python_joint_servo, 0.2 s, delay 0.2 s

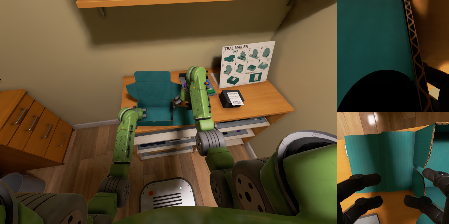R joints 1 5 51 60 124 153 35, 547 -174 853, 2 14 -99, 13 98 14, 60, tips 18 -23 131, 18 53 146, -18 23 131, -18 -23 131. L joints -10 -13 37 80 19 -78 -65, 602 117 780, 63 -7 -77, 12 99 1, 5, tips 19 12 128, 18 -10 126, -18 -10 128, -18 12 128. Torso joints 644. Base. Camera 98 -11 1480, 56 -8 -82, -15 -99 0
right.servo_j([0.021, 0.085, 0.891, 1.053, 2.163, 2.676, 0.615])
right.gripper.move(0.060)
right.move_thumb(0.018, -0.023, 0.131)
right.move_index(0.018, 0.053, 0.146)
right.move_middle(-0.018, 0.023, 0.131)
right.move_ring(-0.018, -0.023, 0.131)
left.servo_j([-0.169, -0.220, 0.652, 1.400, 0.340, -1.353, -1.135])
left.gripper.move(0.005)
left.move_thumb(0.019, 0.012, 0.128)
left.move_index(0.018, -0.010, 0.126)
left.move_middle(-0.018, -0.010, 0.128)
left.move_ring(-0.018, 0.012, 0.128)
torso.move(0.644)
base.move(0.000, 0.000, 0.000)

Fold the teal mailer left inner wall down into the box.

right.servo_j([0.208, 0.089, 0.805, 1.064, 2.275, 2.581, 0.513])
right.gripper.move(0.052)
right.move_index(0.018, 0.045, 0.146)
right.move_middle(-0.018, 0.024, 0.131)
right.move_ring(-0.018, -0.024, 0.131)
left.servo_j([-0.163, -0.238, 0.600, 1.408, 0.306, -1.211, -1.194])
left.gripper.move(0.000)
left.move_thumb(0.019, 0.008, 0.126)
left.move_index(0.018, -0.007, 0.125)
left.move_middle(-0.018, 0.000, 0.124)
left.move_ring(-0.018, 0.001, 0.123)
torso.move(0.643)
